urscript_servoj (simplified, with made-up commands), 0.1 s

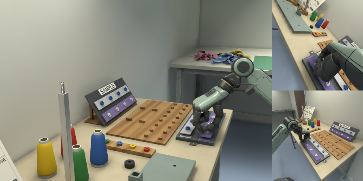R joints 1 -2 129 18 -94 -23, 498 71 831, 0 0 -100, 87 49 0, 0, tips 22 47 127, 26 61 128, 8 54 77, -13 51 69. Torso joints 574. Camera 345 1061 1272, 38 -88 -28, -92 -39 -1
servoj([0.0210, -0.0265, 2.2556, 0.3136, -1.6457, -0.4100])
rq_move(255)
set_thumb([0.022, 0.047, 0.127])
set_index([0.026, 0.061, 0.128])
set_middle([0.008, 0.054, 0.077])
set_ring([-0.013, 0.051, 0.069])
set_torso([0.574])

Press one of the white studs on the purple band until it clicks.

servoj([0.0361, -0.0160, 2.2711, 0.3203, -1.6787, -0.4146])
set_thumb([0.023, 0.052, 0.126])
set_index([0.026, 0.057, 0.128])
set_middle([0.008, 0.053, 0.077])
